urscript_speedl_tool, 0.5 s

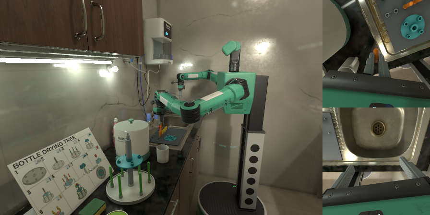R 203 320 1844, 0 100 -1, 17 1 99, 110. L -7 411 1225, -1 100 0, 81 1 59, 11. Base. Camera 609, 0 23 97, 100 2 0

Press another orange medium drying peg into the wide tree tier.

speedl(in_tool([0.000, -0.001, 0.000, 0.00, 0.00, 0.00]), a=5) # right
rq_move(0) # right
speedl(in_tool([-0.239, -0.157, -0.048, -0.01, 0.00, 0.63]), a=5) # left
rq_move(255) # left
set_base([0.000, 0.000, 0.000])
